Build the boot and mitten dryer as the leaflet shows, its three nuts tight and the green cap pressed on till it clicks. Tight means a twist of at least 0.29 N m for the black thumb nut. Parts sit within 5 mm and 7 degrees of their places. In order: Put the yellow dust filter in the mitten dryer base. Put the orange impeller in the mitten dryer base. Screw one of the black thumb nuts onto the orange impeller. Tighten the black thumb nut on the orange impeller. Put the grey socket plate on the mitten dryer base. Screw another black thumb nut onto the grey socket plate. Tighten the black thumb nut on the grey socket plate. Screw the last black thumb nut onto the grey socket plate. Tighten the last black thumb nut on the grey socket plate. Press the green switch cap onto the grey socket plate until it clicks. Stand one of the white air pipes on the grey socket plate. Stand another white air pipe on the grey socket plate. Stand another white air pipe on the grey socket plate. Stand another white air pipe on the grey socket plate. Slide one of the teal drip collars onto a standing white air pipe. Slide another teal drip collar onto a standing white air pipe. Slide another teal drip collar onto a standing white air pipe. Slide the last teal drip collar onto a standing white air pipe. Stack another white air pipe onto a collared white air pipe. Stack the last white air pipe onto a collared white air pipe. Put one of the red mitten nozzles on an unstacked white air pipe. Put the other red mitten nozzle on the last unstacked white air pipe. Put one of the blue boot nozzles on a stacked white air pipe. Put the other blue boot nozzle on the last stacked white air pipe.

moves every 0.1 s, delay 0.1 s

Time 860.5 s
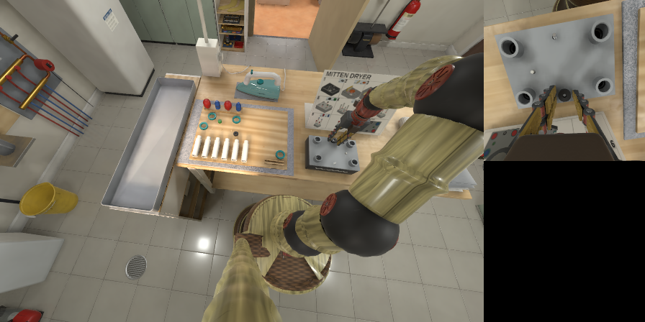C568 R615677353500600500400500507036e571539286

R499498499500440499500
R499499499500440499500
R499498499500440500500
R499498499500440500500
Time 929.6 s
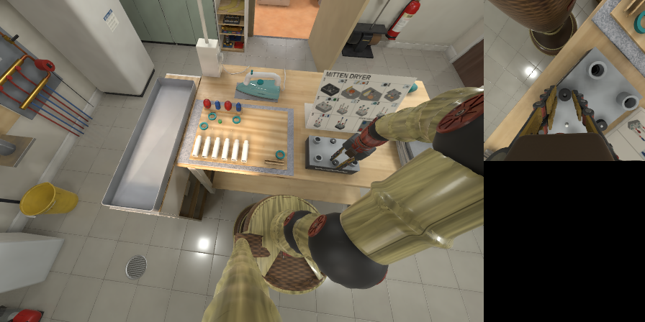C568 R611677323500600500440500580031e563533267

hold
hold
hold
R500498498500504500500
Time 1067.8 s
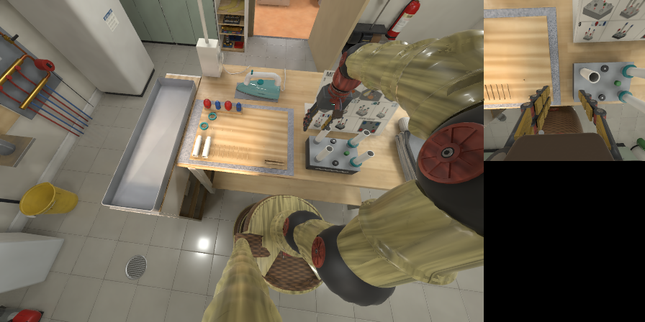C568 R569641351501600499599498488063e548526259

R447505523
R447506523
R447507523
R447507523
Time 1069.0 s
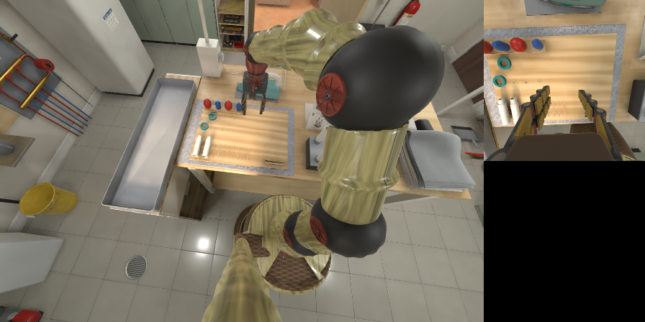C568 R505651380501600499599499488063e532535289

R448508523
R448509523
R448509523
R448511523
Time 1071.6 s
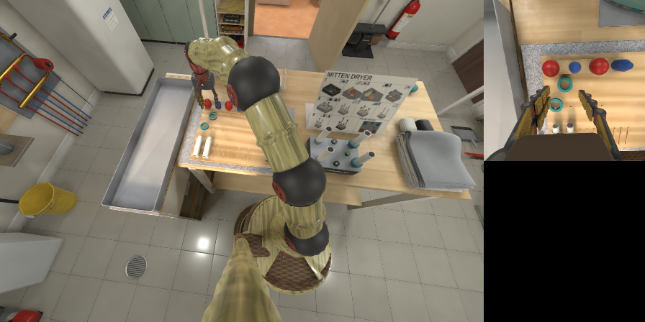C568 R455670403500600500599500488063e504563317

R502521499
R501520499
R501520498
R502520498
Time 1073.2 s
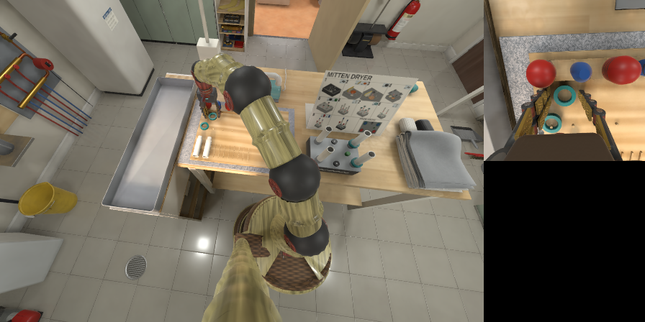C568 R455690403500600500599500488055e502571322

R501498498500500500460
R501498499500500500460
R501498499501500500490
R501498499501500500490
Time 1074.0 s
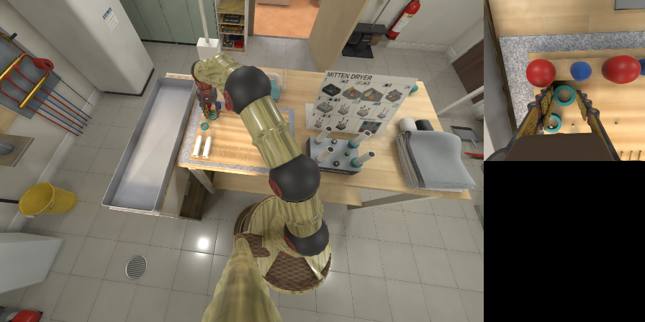C568 R455690403500600500599500488047e502571322

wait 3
R501489498
R503479498
R512470495
R525470490
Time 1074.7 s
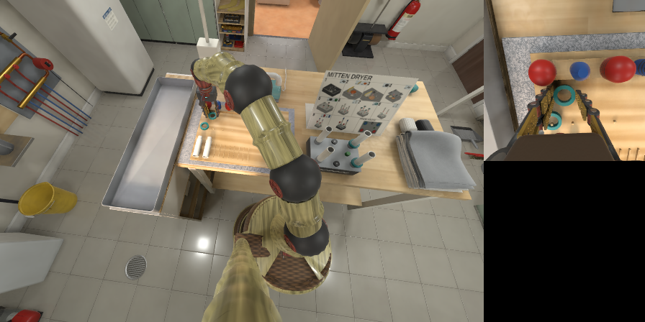C568 R455687403500600500599500488047e502569320

R538470486
R547472483
R552475481
R554478480
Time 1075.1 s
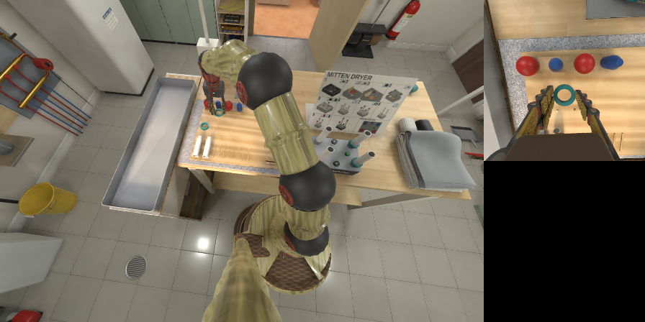C568 R468676398500600501599500488047e511558314

R554479480
R554480480
R555481480
R555481480
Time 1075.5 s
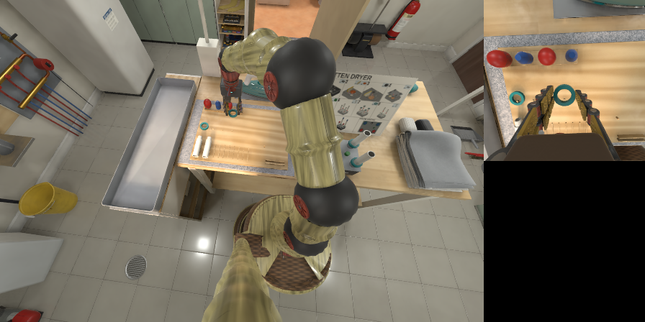C568 R489668391499600501599501488047e523547304

R555481480
R555482480
R556482480
R556482481
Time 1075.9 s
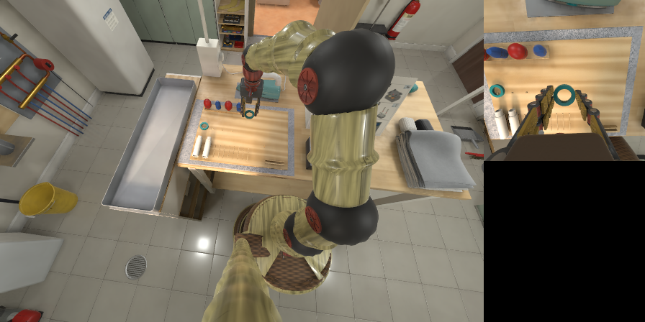C568 R510661383499600501599501488047e533539294

R556481481
R555481480
R555481480
R555481480
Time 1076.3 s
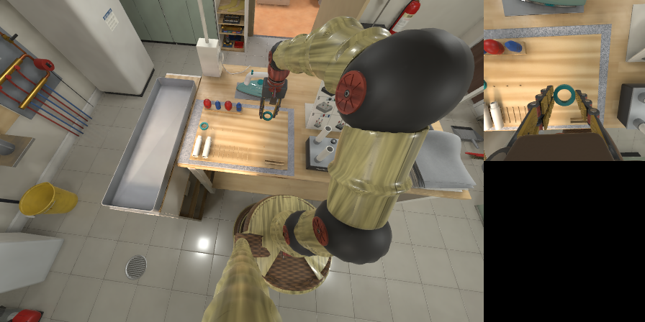C568 R534654375499600500599501488047e543532281

R556481481
R556482480
R556482480
R556482480
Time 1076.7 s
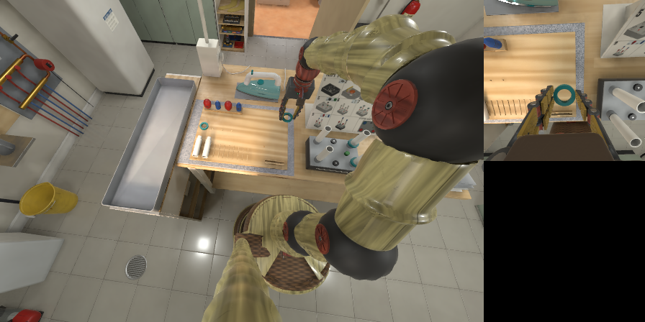C568 R556647367499600501599501488047e548529272

R556483480
R556485480
R555487480
R553489481
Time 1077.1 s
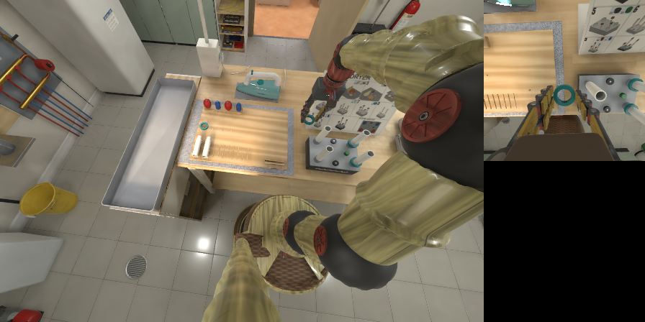C568 R575641360499600501599501488047e551528268

R545496484
R535502488
R520510493
R510513497
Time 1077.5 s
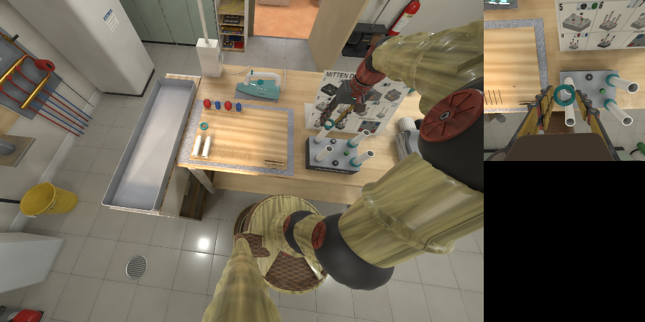C568 R593640354500600500599500488047e554528267

R503510498
hold
hold
hold
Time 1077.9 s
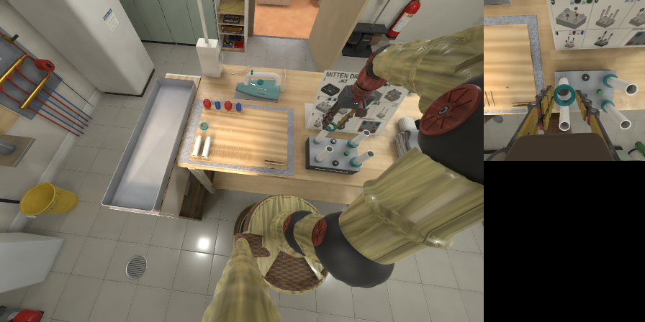C568 R595644353500600500599500488047e555529267

hold
hold
hold
R499499499
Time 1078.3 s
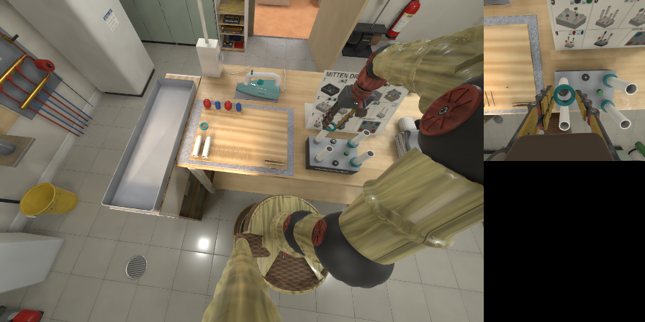C568 R595644353500600500599500488047e555529268

R498499499
hold
hold
hold
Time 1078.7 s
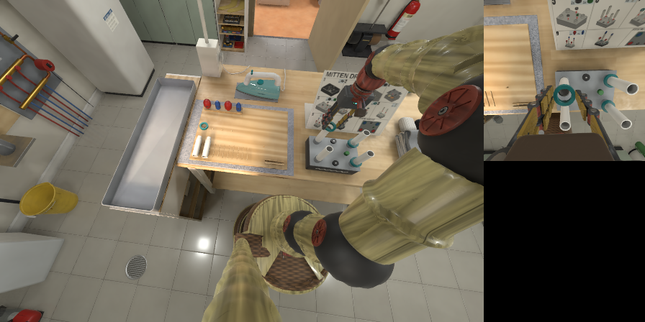C568 R594644353500600500599500488047e555529267

hold
hold
R500499499
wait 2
R500503500
R500507501
R500510500
R500508499
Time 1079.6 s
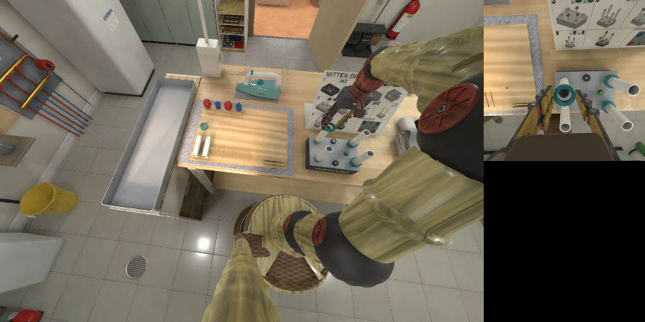C568 R595646354500600500599500488047e555529269

R500504498
hold
R500499499
hold
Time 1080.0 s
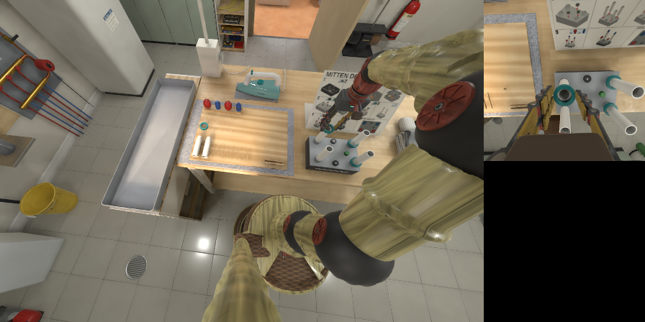C568 R595648354500600500599500488047e556529270

hold
R500507499
R500516499
R500526499
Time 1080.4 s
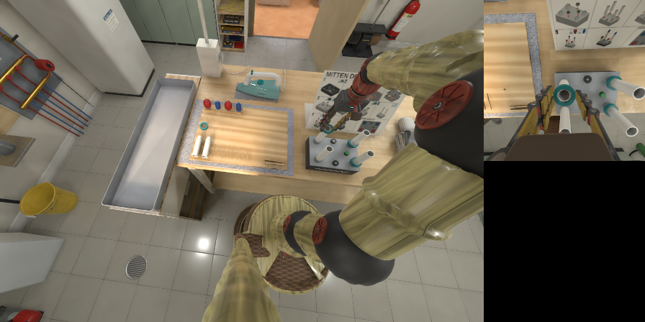C568 R595652354500600500599500488047e556530271

R500528500
R500530498
R500529498
R499527498
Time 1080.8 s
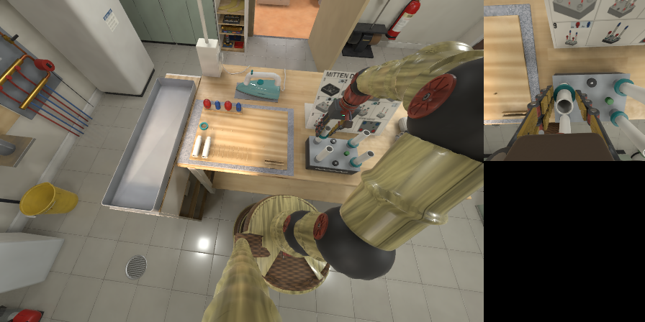C568 R595664354500600500599500488047e559533277

R499523499
R500516499
R500511498
R500504498
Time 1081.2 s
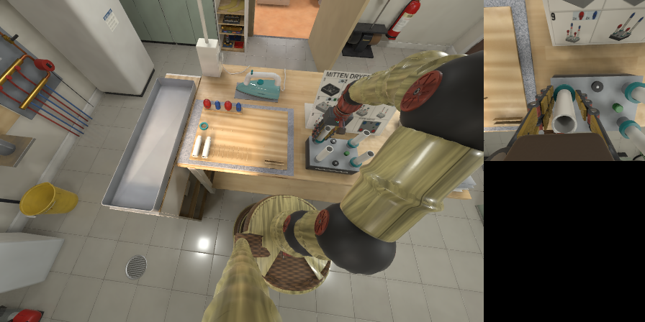C568 R595672354500600500599500488047e561535280

hold
hold
R500499499500500500516
hold
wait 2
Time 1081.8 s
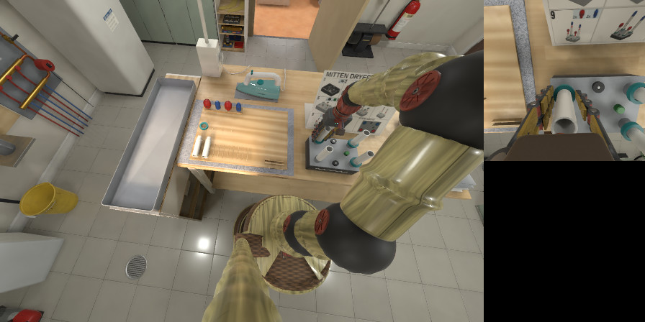C568 R595672354500600500599500488047e561536281

hold
Re501496505
hold
hold
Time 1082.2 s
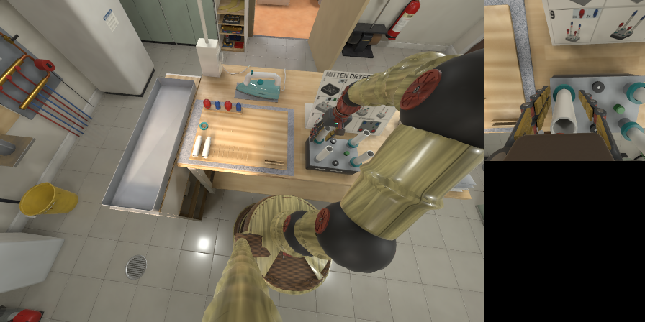C568 R595672354500600500599500488063e561535281

hold
hold
R500487499
R500475499
R500459499
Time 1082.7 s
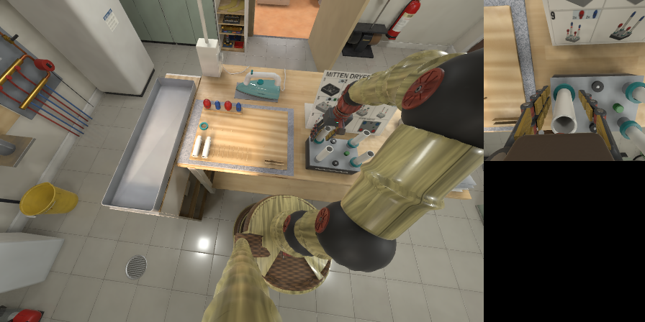C568 R595668354500600500599500488063e560534278

R499451498
R500449499
R499456499
R495468501
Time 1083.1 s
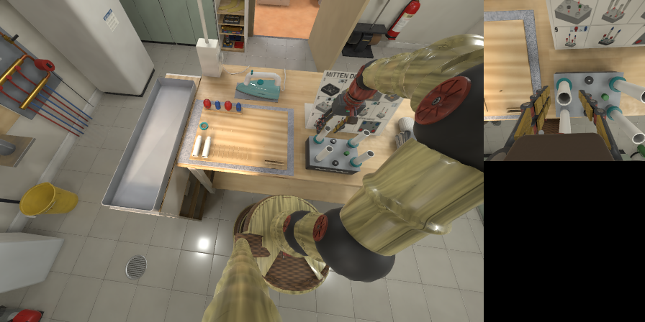C568 R595650354500600501599500488063e556529270

R488477503
R474486505
R459493507500499500500
R448500509
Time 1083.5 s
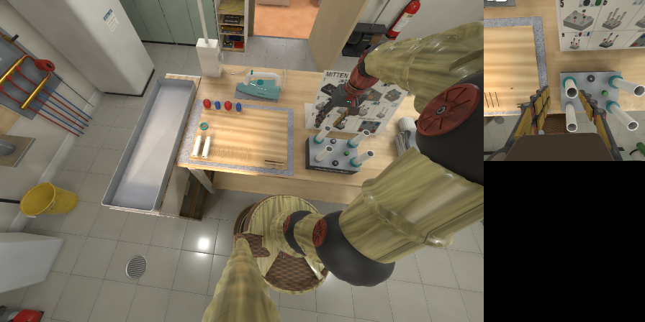C568 R585644356501600500599499488063e552528267

R445504510
R444507511500499501500
R445509511
R445510511500498501500
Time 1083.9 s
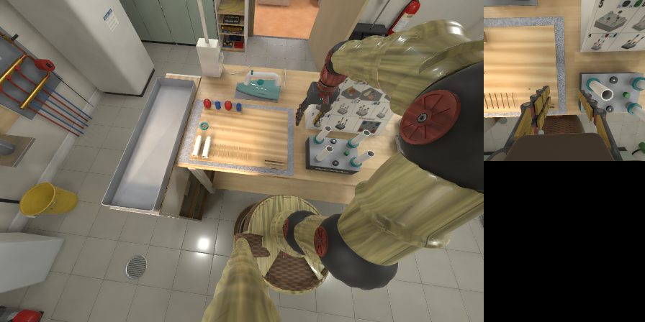C568 R566646360501600500599499490063e549528268

R445510511
R445510510
R445511510501499502500
R445511511
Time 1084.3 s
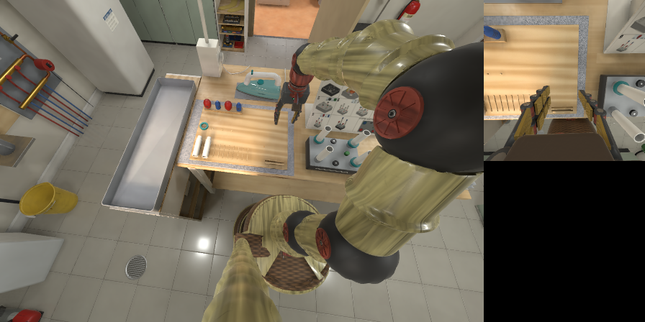C568 R544650365502600500600498491063e545529273

R445511511501498502500
R446511511
R446512511500499501500
R446511511500499501500
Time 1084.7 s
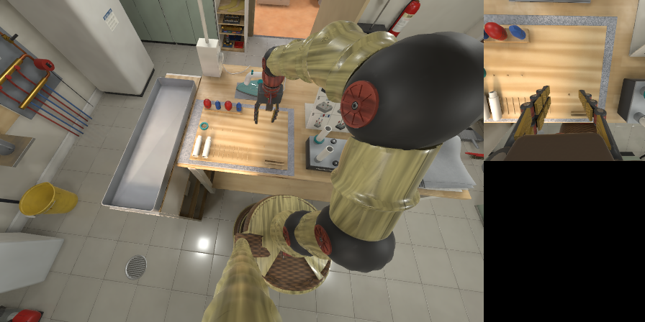C568 R519656370501600500600499493063e537533282

R445511511
R445511511
R446511511501498501500
R446511511
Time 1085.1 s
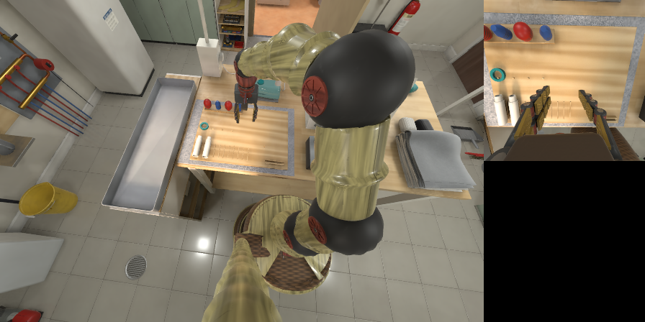C568 R497661375502600500600498494063e528537290

R446511511
R445511511500499502500
R446511511
R446512511501498502500
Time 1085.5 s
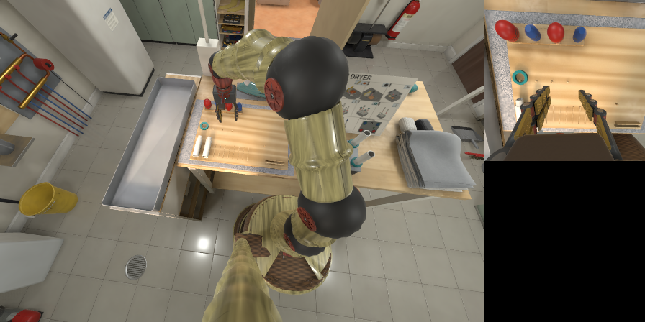C568 R475666380501600499600499496063e517544299

R446514511
R447516511501499501500
R449518511
R456520509
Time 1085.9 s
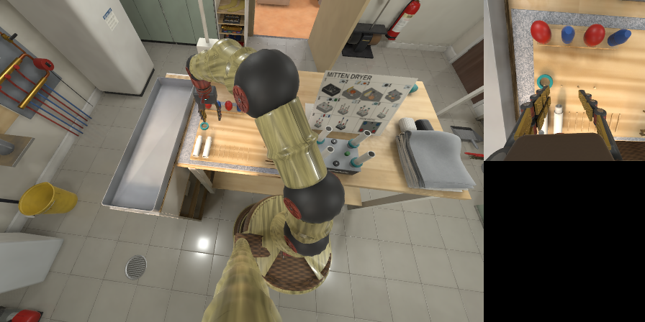C568 R454672384501600500600499498063e505554306

R466521507
R481520504
R492517502
R499510500
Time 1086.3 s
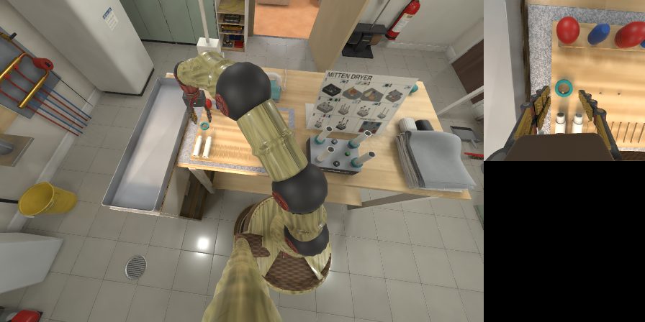C568 R445681386501600500600499498063e499561310

hold
R501499499500499501500
hold
R501499499
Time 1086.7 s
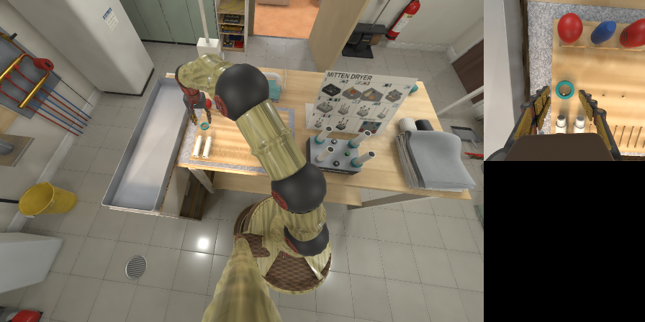C568 R444682386500600500600500498063e498562311

hold
hold
hold
R502497498
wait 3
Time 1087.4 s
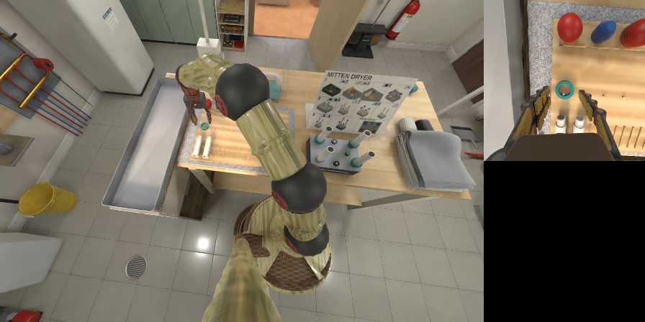C568 R444682386500600500600500498063e499561311

R501507499
R501515499
R501520499
R501517499
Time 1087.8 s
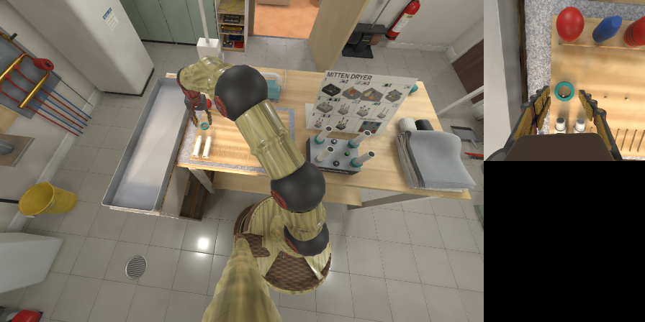C568 R444687386500600500600500498063e498564312

R502510498
hold
hold
R501497499500500500460
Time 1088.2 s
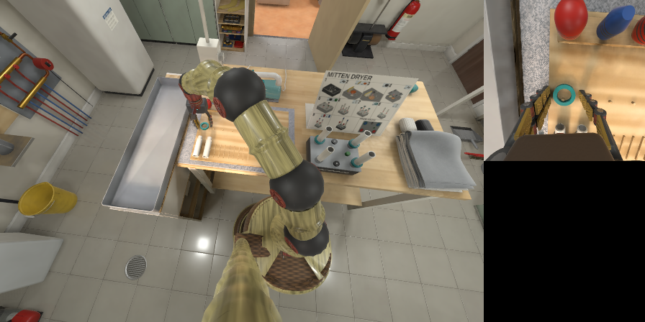C568 R444690386500600500600500498063e497565313

R500498499500500500460
R500498499500500500460
R501498499
hold
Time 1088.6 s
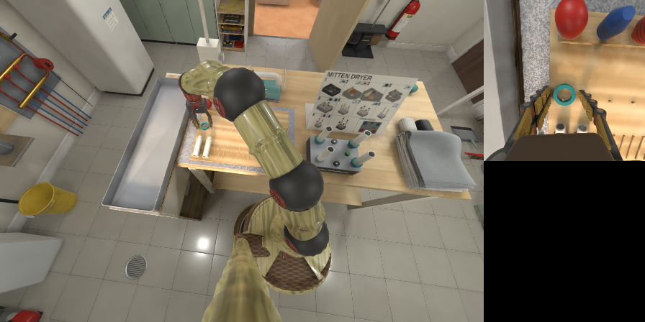C568 R444690386500600500600500498063e497565313

R501498499501500500460
R501498499501500500460
R501498499500500500490
R501498499500500500490
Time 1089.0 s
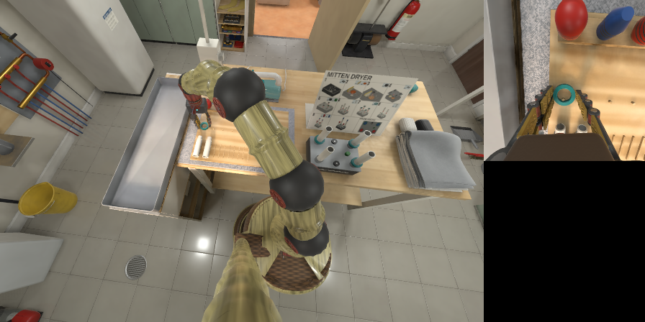C568 R444690386500600500600500498048e497565313

R501498499500500500490
hold
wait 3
R501489499
R503479498
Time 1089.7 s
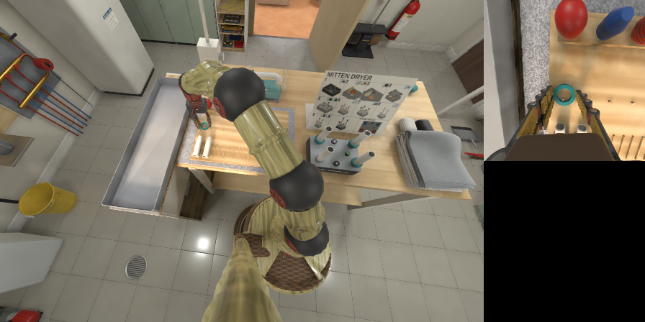C568 R444690386500600500600500498048e497565313

R511471495
R523471489
R537472485
R546473481
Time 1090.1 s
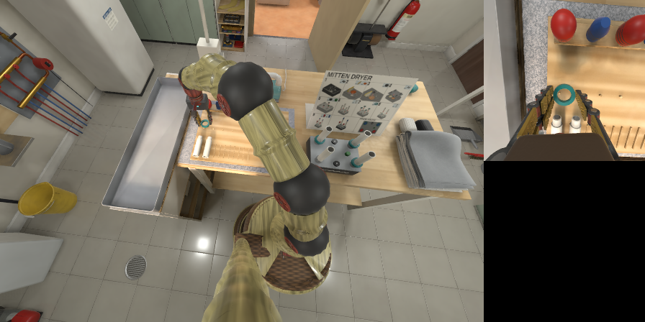C568 R450680384500600501600500499048e504555307

R551476480
R552478479
R553480479
R554482478
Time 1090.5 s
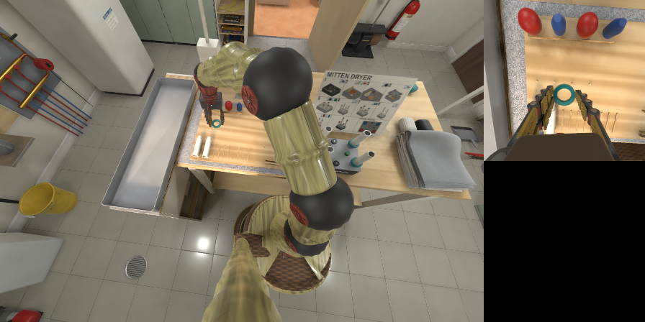C568 R469671376499600501600501499048e517544297

R554483478
R554482478
R554482478
R554483478
